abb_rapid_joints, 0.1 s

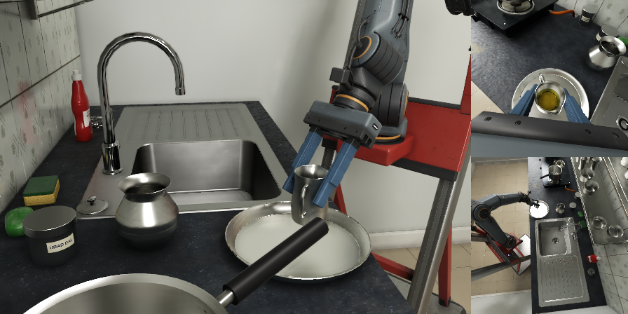R joints -22 3 128 -51 23 73, 625 126 118, 60 -9 -79, -14 -99 0, 61. Torso joints 503. Camera 1209 507 451, -68 -64 -36, -69 73 0
MoveAbsJ [-21.5,3.5,127.8,-51.0,23.0,73.1], vmax, fine, tool0;
g_MoveTo 61.3;
Set_torso [503.0];

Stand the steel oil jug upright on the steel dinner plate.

MoveAbsJ [-24.5,2.9,131.5,-57.2,23.1,82.0], vmax, fine, tool0;
g_MoveTo 51.4;
